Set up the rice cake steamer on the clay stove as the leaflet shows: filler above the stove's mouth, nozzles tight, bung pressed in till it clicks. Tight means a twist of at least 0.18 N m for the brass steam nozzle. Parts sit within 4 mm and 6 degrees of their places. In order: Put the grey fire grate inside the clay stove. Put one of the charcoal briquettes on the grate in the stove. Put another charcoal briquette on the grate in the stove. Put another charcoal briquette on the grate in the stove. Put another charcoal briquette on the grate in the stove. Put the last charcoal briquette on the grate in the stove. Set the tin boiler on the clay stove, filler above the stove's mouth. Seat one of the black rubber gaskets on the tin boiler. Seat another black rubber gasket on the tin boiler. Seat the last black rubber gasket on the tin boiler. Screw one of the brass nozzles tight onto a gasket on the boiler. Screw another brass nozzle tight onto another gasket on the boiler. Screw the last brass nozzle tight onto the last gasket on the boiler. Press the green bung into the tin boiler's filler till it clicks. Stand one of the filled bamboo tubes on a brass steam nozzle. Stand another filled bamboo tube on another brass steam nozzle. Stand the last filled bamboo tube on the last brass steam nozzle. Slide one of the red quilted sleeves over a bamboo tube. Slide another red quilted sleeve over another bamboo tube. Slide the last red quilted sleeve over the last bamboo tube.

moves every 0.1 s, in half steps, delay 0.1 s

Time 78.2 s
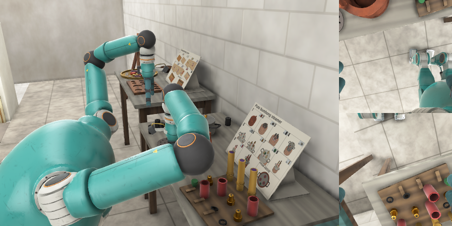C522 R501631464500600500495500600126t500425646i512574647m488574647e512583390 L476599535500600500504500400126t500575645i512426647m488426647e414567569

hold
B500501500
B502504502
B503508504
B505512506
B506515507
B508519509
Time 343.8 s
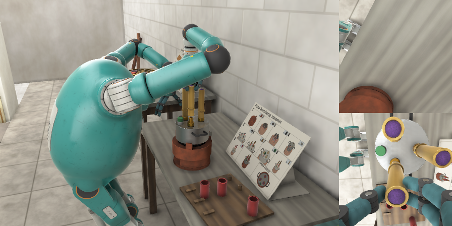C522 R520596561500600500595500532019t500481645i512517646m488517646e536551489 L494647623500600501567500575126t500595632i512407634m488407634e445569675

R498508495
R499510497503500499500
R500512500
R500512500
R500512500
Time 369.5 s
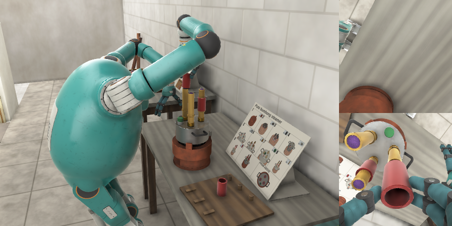C522 R517587581504599510420498560031t500476645i512524647m488523647e530541503 L494647623500600501567500575126t500595632i512407634m488407634e445569675

R496510494
R496510494504500495500
R496510494509500493500
R496510494509500493500e500492478
R495510496509500493500e500492480
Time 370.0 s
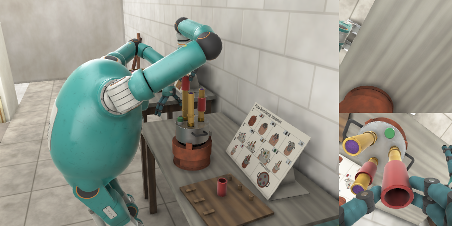C522 R516589580507599513420498560031t500476645i512524647m488523647e531542500 L494647623500600501567500575126t500595632i512407634m488407634e445569675

R495510496509500493500e503500484
R497508497506500496500
R499504497503500499500
hold
hold
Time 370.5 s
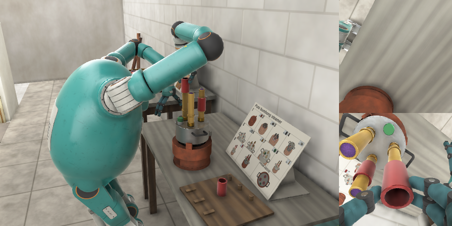C522 R515592579512597519420498560031t500476645i512524647m488523647e531542496 L494647623500600501567499575126t500595632i512407634m488407634e445569675

R499516502501500498500
R499534502
R499550502
R502556501
R500556500503500499500
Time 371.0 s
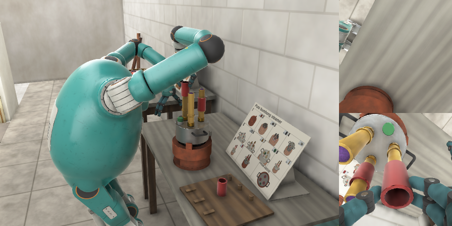C522 R515598579513597520420498560031t500476645i512524647m488523647e533544497 L494647623500600501567500575126t500595632i512407634m488407634e445569675

R498552499
R498546499500500500500e506514502
R499538502
R502528501
R500522500
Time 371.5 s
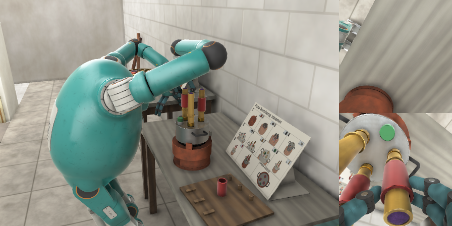C522 R515611579513597521420498560031t500476645i512524647m488523647e535550497 L494647623500600501567499575126t500595632i512407634m488407634e445569675

R500510500
hold
hold
R499502497
R500500496
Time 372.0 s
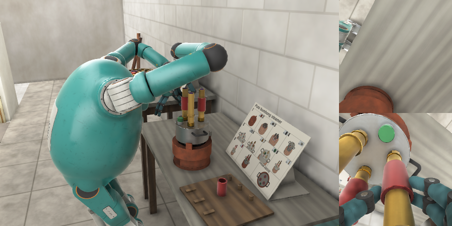C522 R515614579513597521420498560031t500476645i512524647m488523647e536551498 L494647623500600501567500575126t500595632i512407634m488407634e445569675

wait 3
Rt500504499i500496499m500496499
Rt500501500i500499500m500499500
Rt500499500i500502500m500502500
Rt500498500i500503500m500503500
Rt500498500
hold
R498500499t500499500m500501500
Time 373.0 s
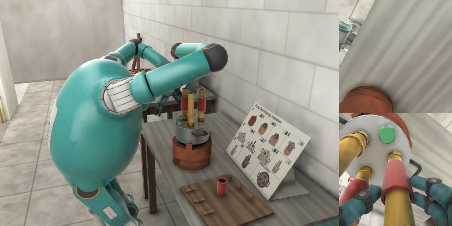C522 R515614579513597520420498560036t500473646i512527647m488526647e536551497 L494647623500600501567500575126t500595632i512407634m488407634e445569675

Rt500499500
R500488500
R500468500t500499500
R500444500t500497500i500502500m500503500
R500424500
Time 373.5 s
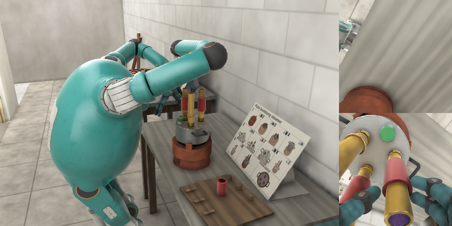C522 R515609578513597520420498560038t500472646i512527647m488527647e535550497 L494647623500600501567500575126t500595632i512407634m488407634e445569675

R507412490m500502500
R512410472e485460468
R522428448500502500500e488470443
R532458425e493486419
R539490408498502499500e501512405
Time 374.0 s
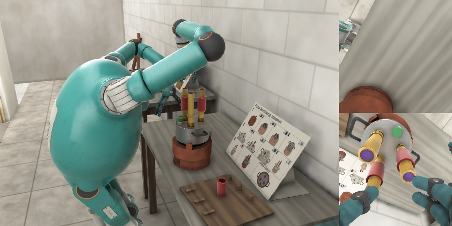C522 R518588571513597521421498561043t500470646i512529647m488529647e532541489 L494647623500600501567500575126t500595632i512407634m488407634e445569675

R541510404e499522400
R543526405498502499500e495530400
R542524407e483524397
R540528406500504500500
R538528405
